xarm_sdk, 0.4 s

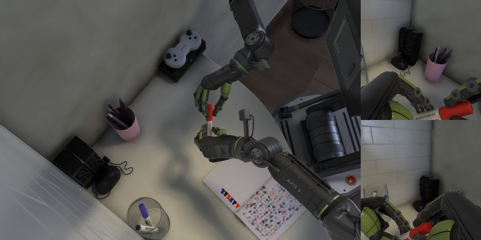R 489 93 210, 27 64 -72, 95 -7 29, 9, tips 14 40 125, 22 63 127, 4 64 127, -12 73 122, -27 75 110. L 510 135 174, 13 -71 -70, -98 -20 2, 9, tips 11 -29 125, 28 -50 125, 9 -56 125, -10 -38 58, -21 -41 53. Camera 531 564 1259, 4 -40 -91, -99 12 -10
right.set_servo_cartesian([488.7, 93.0, 210.3, 158.2, -38.8, 99.7])
right.set_gripper_position(79)
right.move_thumb(14.1, 39.9, 124.6)
right.move_index(21.7, 63.1, 127.1)
right.move_middle(3.6, 64.5, 127.4)
right.move_ring(-12.5, 73.3, 121.8)
right.move_little(-27.2, 74.7, 109.5)
left.set_servo_cartesian([509.8, 134.6, 174.1, 178.2, -45.9, -77.3])
left.set_gripper_position(84)
left.move_thumb(10.6, -28.7, 124.8)
left.move_index(27.8, -50.1, 125.2)
left.move_middle(8.8, -56.2, 125.0)
left.move_ring(-9.6, -37.8, 58.3)
left.move_little(-21.5, -40.6, 52.7)

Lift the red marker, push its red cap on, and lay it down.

right.set_servo_cartesian([490.9, 101.5, 200.9, 158.1, -38.8, 99.7])
right.set_gripper_position(0)
right.move_thumb(13.9, 56.2, 118.6)
right.move_index(20.8, 55.2, 125.0)
right.move_middle(4.1, 55.3, 123.6)
left.set_servo_cartesian([509.9, 134.6, 174.1, 178.2, -45.9, -77.2])
left.set_gripper_position(0)
left.move_thumb(18.3, -62.5, 111.8)
left.move_index(18.9, -35.2, 118.0)
left.move_middle(4.7, -39.1, 115.7)
left.move_ring(-9.7, -37.7, 58.2)
left.move_little(-21.0, -40.3, 53.3)
